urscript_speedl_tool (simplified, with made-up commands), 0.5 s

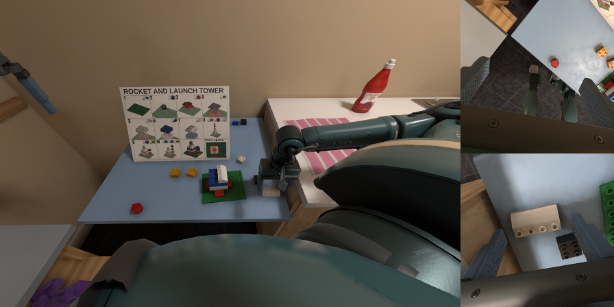R 146 461 288, 0 100 -1, -100 0 1, 78. L -445 169 274, -1 100 0, 87 1 50, 110. Base. Head -30 46. Camera 1309, 0 72 70, 100 0 0

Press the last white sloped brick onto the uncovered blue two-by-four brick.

right: speedl(in_tool([-0.002, -0.004, 0.048, 0.00, -0.03, 0.01]), a=5)
right: rq_move(79)
left: speedl(in_tool([0.000, 0.000, 0.000, 0.00, 0.00, 0.00]), a=5)
left: rq_move(0)
set_base([0.000, 0.000, 0.000])
set_head([0.00, 0.00])
